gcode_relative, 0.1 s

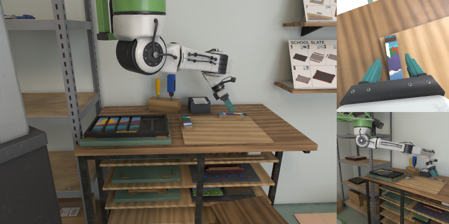R 1034 -47 921, 26 -49 -83, -88 -47 0, 66. Base. Camera -200 -433 1335, 79 51 -34, 54 -84 0

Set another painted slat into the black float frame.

G91 G1 X2.1 Y-3.6 Z-8.1
